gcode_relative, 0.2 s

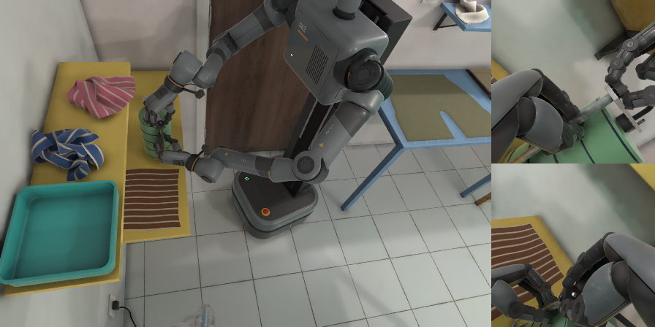R 620 -67 231, 5 1 -100, 99 15 5, 15, tips 15 27 123, 24 57 124, 6 61 125, -14 43 56. L 617 -77 149, 2 -100 1, -100 -2 0, 0, tips 17 -42 122, 24 -53 124, 6 -51 123, -13 -55 120. Base. Camera 768 619 1026, -36 -45 -82, -88 45 14

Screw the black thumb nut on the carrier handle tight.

T1 G91 G1 X-0.2 Y0.7 Z-0.8 A0.2 B-0.1 C-2.2 S0.7
